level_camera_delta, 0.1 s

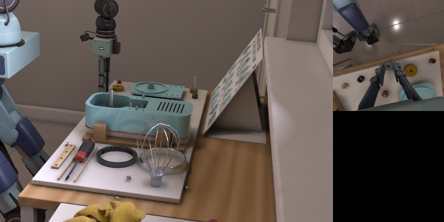R -183 603 1786, -1 100 0, 15 0 99, 26. Base. Camera 1366, 2 35 93, 100 -6 0

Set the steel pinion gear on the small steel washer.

R501491497500500500494 B500500500
